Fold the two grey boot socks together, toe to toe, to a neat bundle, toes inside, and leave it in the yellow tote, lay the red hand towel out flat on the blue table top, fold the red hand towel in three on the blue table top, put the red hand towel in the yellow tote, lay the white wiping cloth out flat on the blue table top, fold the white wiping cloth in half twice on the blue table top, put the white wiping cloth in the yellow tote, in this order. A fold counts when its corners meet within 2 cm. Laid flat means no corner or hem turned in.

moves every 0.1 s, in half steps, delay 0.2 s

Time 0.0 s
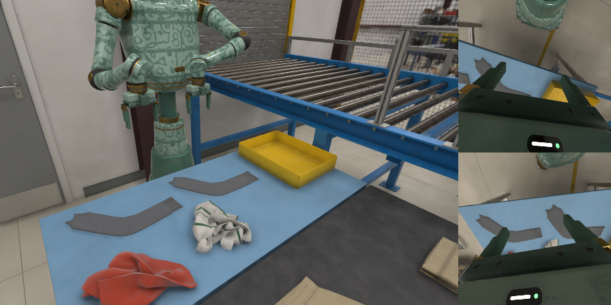C528 R418598490499600501570500572110e364564532 L466605559500600500570500571110e517527604

hold
B502498499
B505491497
B510483495
R497502494 B515476492
B520469489
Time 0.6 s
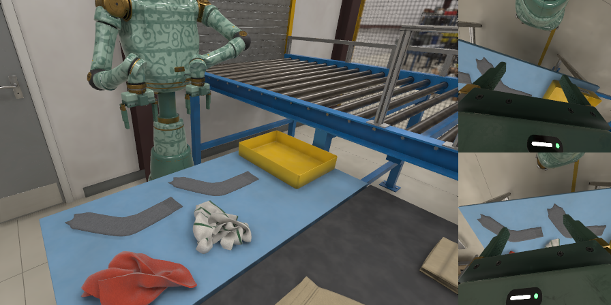C528 R417598488499600500570500571110e363564531 L465605557500600500571500571110e517527602

B523463488
B525459487
B527457485
B528456485
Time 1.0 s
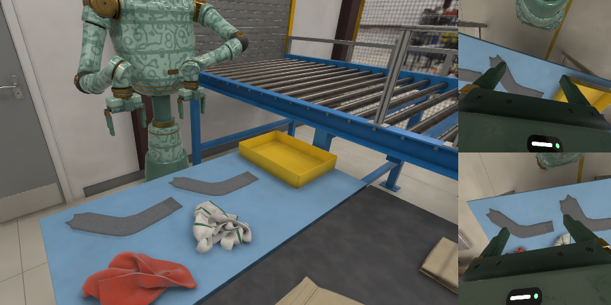C528 R409598470499600501573500569110e357564517 L460605537500600500573500568110e513527584

B527456486
B525459486
B523464488
L500498506 B519469490
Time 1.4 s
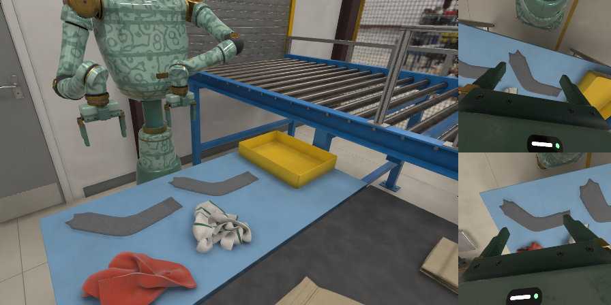C528 R397598448499600501576500565110e348564497 L451605513500600501576500565110e507527557

B515476492
B510484494
B505492497
hold
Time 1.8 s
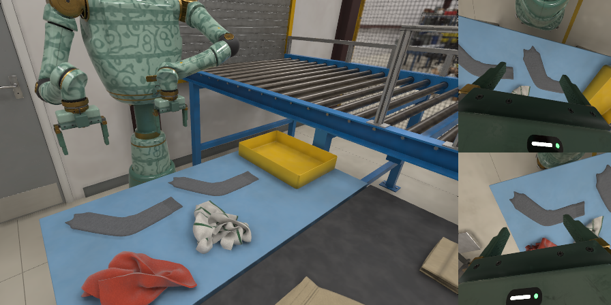C528 R389599434500600501578499563110e341564484 L445605497500600501578500562110e501527538

hold
hold
hold
hold
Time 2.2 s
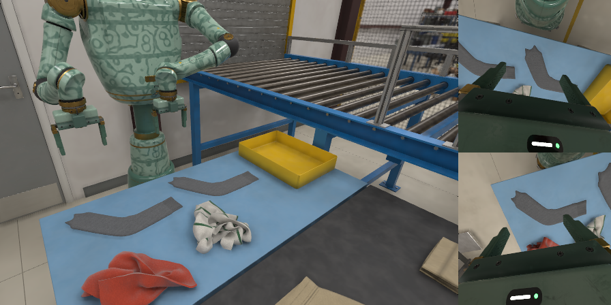C528 R389598433500600501578500563110e340564482 L445605497500600500578500562110e501527535

hold
R499498499497498503500
R495498491494494505500
R492496483491490508500e502498496
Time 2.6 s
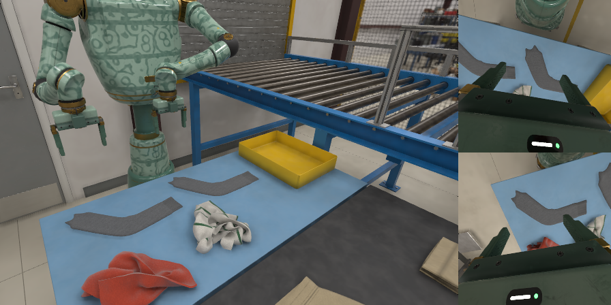C528 R388598433499600501578500563110e340564482 L444605496500600500578500562110e501527535

R490496477488488511500e504500496
R485494473485486514500e502498493
R483490467481482518500e500496489
R482484460478478523500e502494487
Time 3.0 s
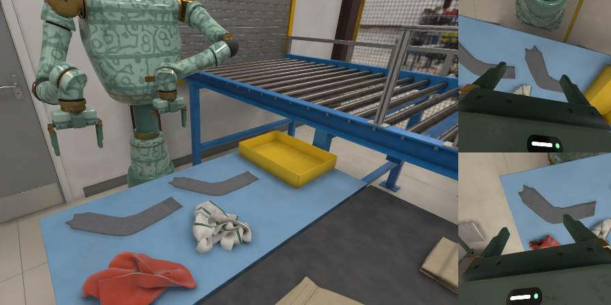C528 R386598429492599493572511569110e340564481 L444605496500600500578500562110e501527535

R479478454476476527500e502494485
R478472450475472532500e502494485
R477464445473470536500e502494485
R477452442470470541500e502492482
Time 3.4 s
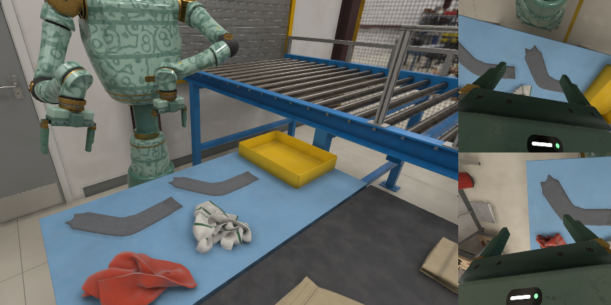C528 R382594419477594474554535576110e341562478 L444605496500600500578500562110e501527535

R477440442468470548500e501490480
R478426444467470553500e502488479
R482414446467470558500e502488479
R486400450468472565500
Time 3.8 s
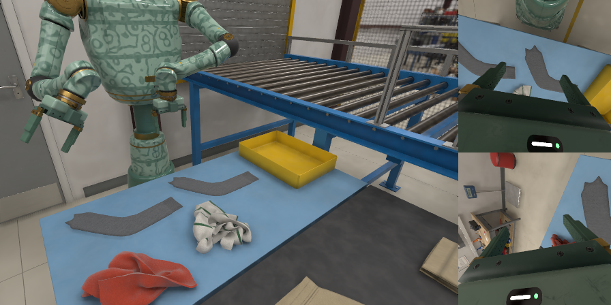C528 R377582406458573447518565574110e341560473 L444605496500600500578500562110e501527535

R492388459468476571500
R498376472466480578500e498484474
R505366487464486585500e494480473
R513360502463494592500e491478473
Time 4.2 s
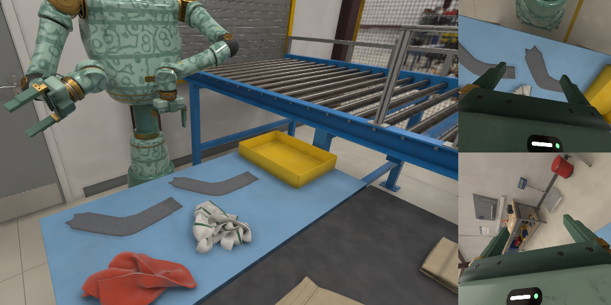C528 R374559396444531423466576555110e341558468 L444605496500600500578500562110e501527535

R520360522464504599500e487476471
R531364545462514606500e478472471
R540376569457526613500e469466472
R546398588453538614500e459460473
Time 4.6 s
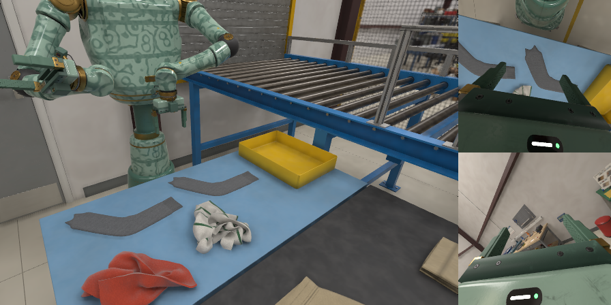C528 R379524400449459424415536538110e338551461 L444605496500600500578500562110e501527535

R550428604449550610500e454456474
R547462615444558601500e450452478
R542494622436564592500e447448481
R535524629426566582500e447444484
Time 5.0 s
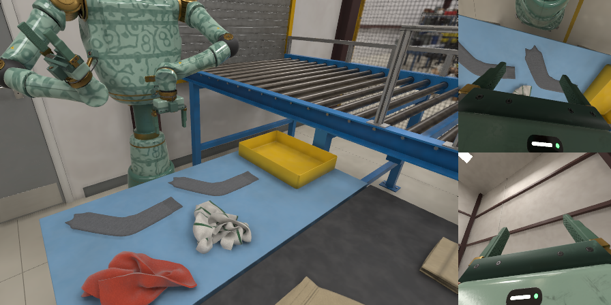C528 R389508418481412456421486560110e331545457 L444605496500600500578500562110e501527535

R520550631417564569500e448440485
R499570632406558554500e449438490
R479586631397550538500e454436491
R458594629387540520500e461432490
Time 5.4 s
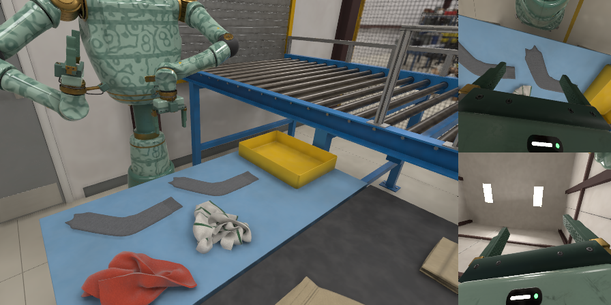C528 R395516447530405509469499595110e319533453 L444605496500600500578500562110e501527535

R439594619383524500500e468430489
R430584601380506480500e476434489
R436566573388488465500e489444488
R450552543400478457500e496450487
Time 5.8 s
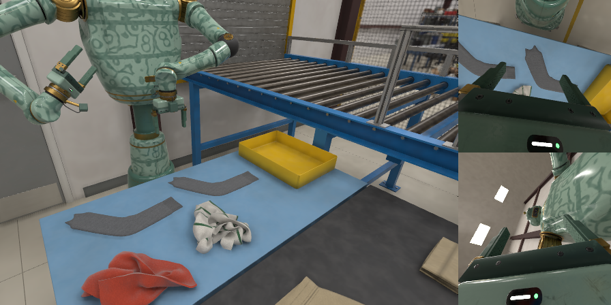C528 R385536474548443567491572569110e310518451 L444605496500600500578500562110e501527535

R461546517413472456500e502460487
R468546497421468456500e502466490
R471546483424468456500e502470493
R474544466428466458500e496466496
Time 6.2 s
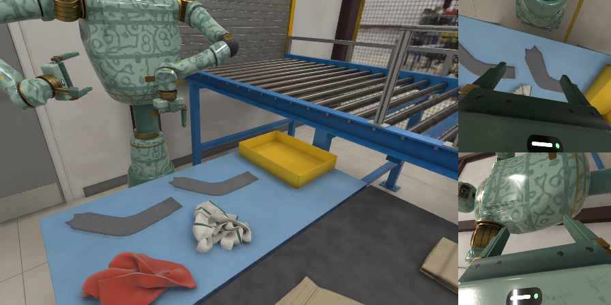C528 R374548482523494597515599503110e309507449 L445605496500600500578500562110e501527535

R478540455432466459500e496472498
R484538444435464462500e493474501
R487532436439464467500e496480501
R490526430442464469500e494482503
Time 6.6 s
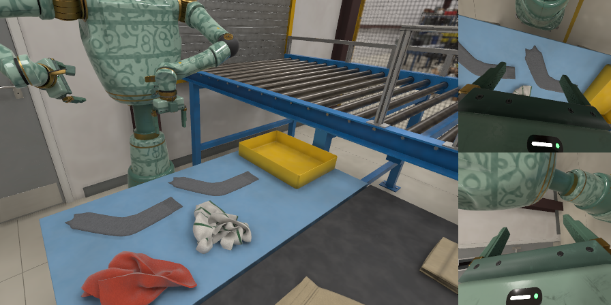C528 R369558474505542590549578461110e308500448 L444605496500600500578500562110e501527535

R493518428444464472500e491484505
R497510426447466475500e490484504
R500504426451468480500e494488505
R504498428457468483500e493490504
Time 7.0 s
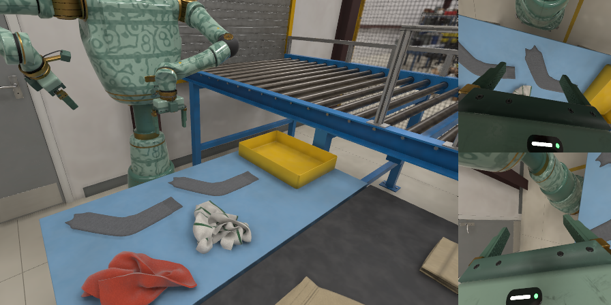C528 R367563457497577563576543452110e306496449 L444605496500600500578500562110e501527535

R504492431460470486500e493492504
R504488436461474487500e491492505
R505486444465476489500e491494505
R506484451471478492500e496496504
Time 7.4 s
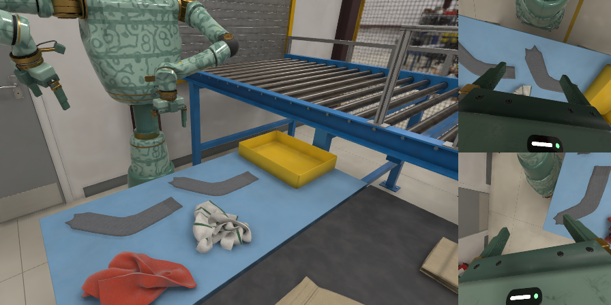C528 R367562441496594533591517462110e305494450 L444605496500600500578500562110e500526535

R506484456473482495500e497498503
R507484461476484495500e497498503
R505486468480488496500e497498503
R502488476485490498500e497498503
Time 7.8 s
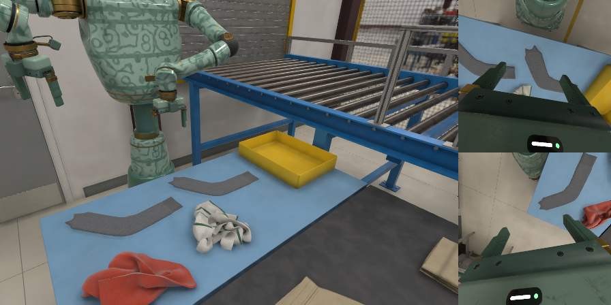C528 R368559430498599511597504474110e303493451 L444605496500600500578500562110e500526536

R502490485490492498500
R502494490493496498500
hold
hold
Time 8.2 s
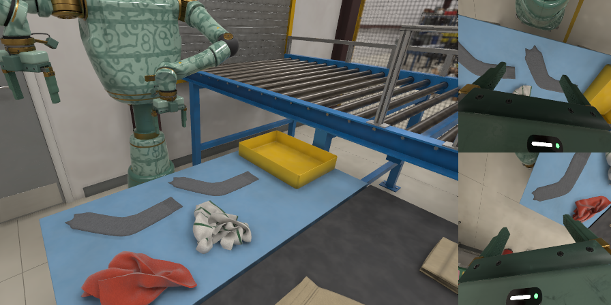C528 R369556425500600501598500481110e303492452 L444605496500600500578500562110e500526536

hold
L500498497
L499498490496500501500
L498496477490502501500
L497494465483502502500e499494496
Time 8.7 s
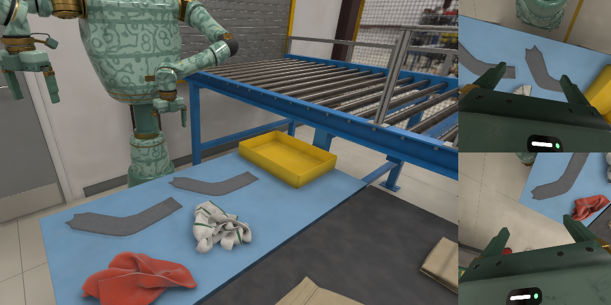C528 R369556425500600500598500481110e303492452 L444605496500600500578500562110e500526535

L493490449477502505500e499490493
L493484433473506506500e497490491
L492476418467508506500e497490491
L488468408460512507500e497492491
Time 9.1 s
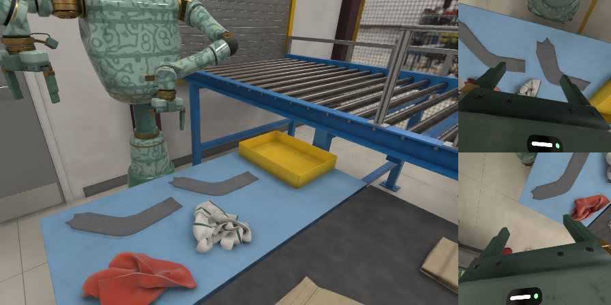C528 R369556425500600500598500481110e303492452 L443604486497599486579511560110e500525535

L484456400454516507500e498488489
L480442393449520507500e496484487
L474428390445526505500e496482487
L467414394440532503500e496484487
